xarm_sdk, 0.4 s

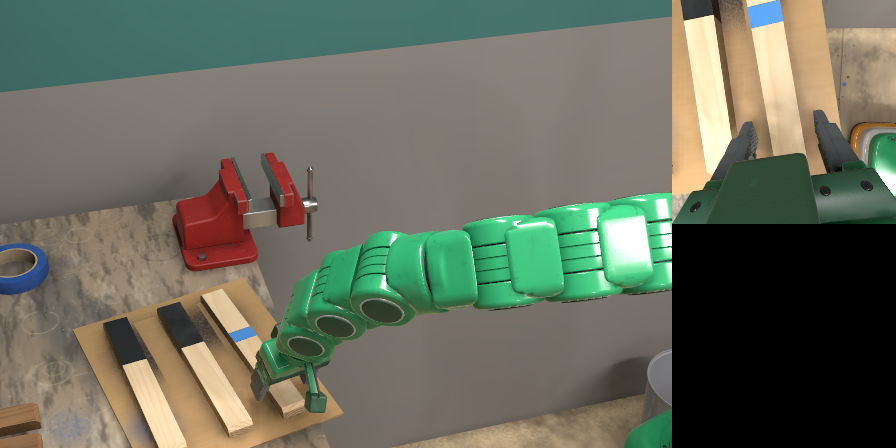R 643 -278 916, 10 -43 -90, -98 -21 -1, 66. Camera 923 836 2012, -25 -78 -58, -96 29 2
arm.set_servo_cartesian([643.5, -278.0, 916.2, -179.3, -26.0, -78.0])
arm.set_gripper_position(598)

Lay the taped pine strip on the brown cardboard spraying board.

arm.set_servo_cartesian([639.4, -261.9, 989.9, -179.4, -26.1, -77.9])
